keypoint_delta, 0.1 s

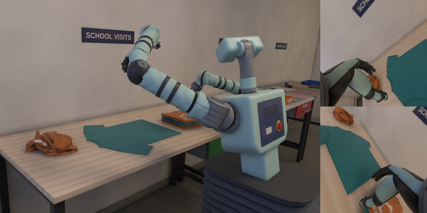R 165 364 1538, 0 100 0, -91 0 41, 59, tips 13 3 105, 18 74 106, 4 76 105. L -126 150 1309, -1 100 0, 87 1 -49, 59, tips 13 -4 105, 18 -74 106, 3 -75 105. Base. Camera 1336, 1 24 97, 100 -5 0

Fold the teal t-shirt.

R496515501482500510519500491t500512500i500489500m500488500 L512546495485499507521501489t500488500i500511500m500512500 B500500500
